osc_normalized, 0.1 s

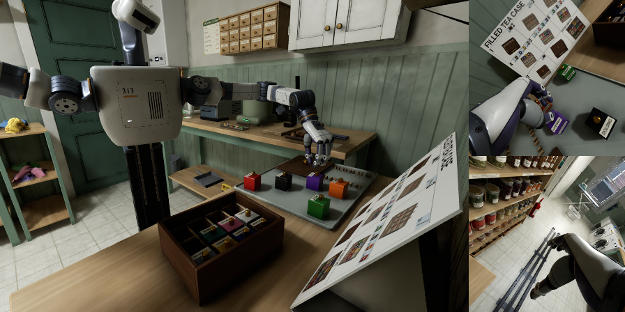R 444 -392 355, 0 0 -100, 42 -91 0, 96, tips 15 -12 123, 21 106 124, 4 106 125, -13 107 122, -28 104 102. L 509 451 116, 1 -1 -100, -99 13 -1, 16, tips 15 -31 124, 24 -62 125, 6 -62 125, -10 -40 66, -21 -39 59. Base. Camera 970 -127 376, -82 48 -32, 51 86 -1

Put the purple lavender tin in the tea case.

[0.000, 0.000, 0.000, 0.000, 0.000, 0.000, -1.00, 0.000, 0.000, 0.000, 0.000, 0.000, 0.000, 0.000, 0.000, 0.000, 0.000, 0.000, 0.000, 0.000, 0.000, 0.000, -0.008, 0.043, -0.032, 0.004, 0.001, 0.026, 0.67, 0.000, 0.000, 0.000, 0.000, 0.000, 0.000, 0.000, 0.000, 0.000, 0.000, 0.000, 0.000, 0.000, 0.000, 0.000, 0.000, 0.000, 0.000]
